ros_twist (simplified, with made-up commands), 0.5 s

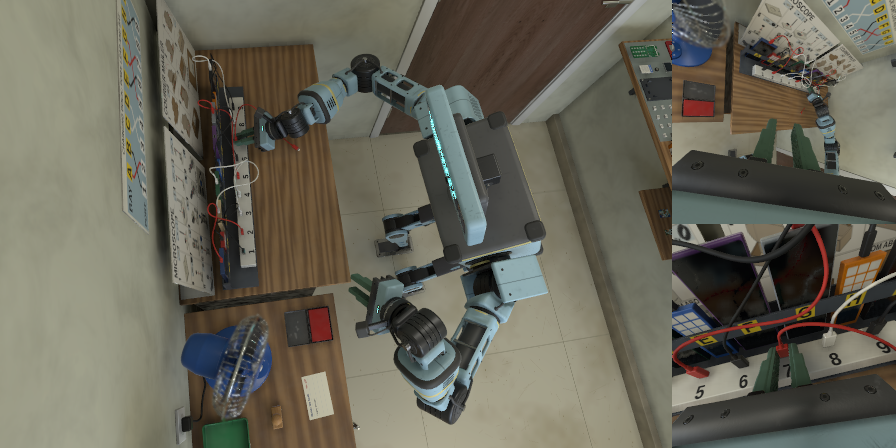R 673 -395 58, 85 -13 -51, -15 -99 0, 15. L 477 186 429, 36 -63 -69, -25 -78 58, 22. Base. Camera 669 303 1436, -17 -25 -95, -97 22 11

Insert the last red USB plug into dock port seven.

right_twist: {linear: {x: 0.001, y: -0.003, z: 0.004}, angular: {x: 0.00, y: 0.01, z: 0.12}}
right_gripper: {position: 0.000}
left_twist: {linear: {x: 0.000, y: 0.000, z: 0.000}, angular: {x: 0.00, y: 0.00, z: 0.00}}
left_gripper: {position: 0.022}
cmd_vel: {linear: {x: 0.000, y: 0.000}, angular: {z: 0.000}}
